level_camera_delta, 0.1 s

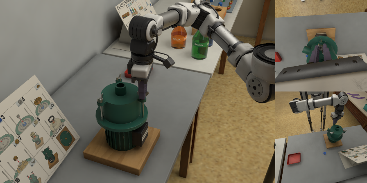R 11 576 817, 0 100 0, -22 0 -98, 14. Base. Camera 845, -1 57 82, 100 1 0

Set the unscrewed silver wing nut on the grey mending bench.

R500499500500500500486
